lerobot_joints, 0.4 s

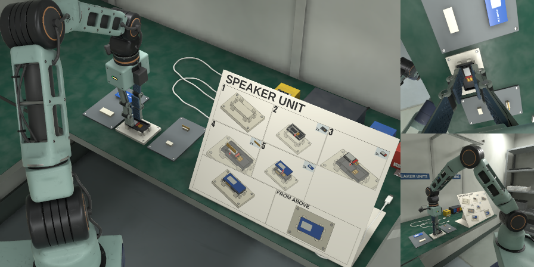R joints -10 30 -32 101 19 54 101, 507 -121 46, 0 0 -100, 76 -65 0, 19. Torso joints 234. Base. Camera -817 -243 1179, 74 -3 -67, -6 -100 -2
{"j1.pos": -10.0, "j2.pos": 30.4, "j3.pos": -31.7, "j4.pos": 100.9, "j5.pos": 19.3, "j6.pos": 54.1, "j7.pos": 101.2, "grip.pos": 14, "t1.pos": 233.8, "forward.pos": 0.0, "left.pos": 0.0, "turn_left.pos": 0.0}

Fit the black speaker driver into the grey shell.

{"j1.pos": -9.7, "j2.pos": 29.6, "j3.pos": -32.1, "j4.pos": 100.3, "j5.pos": 18.8, "j6.pos": 55.5, "j7.pos": 101.0, "grip.pos": 14, "t1.pos": 233.7, "forward.pos": -0.1, "left.pos": -0.1, "turn_left.pos": 0.0}
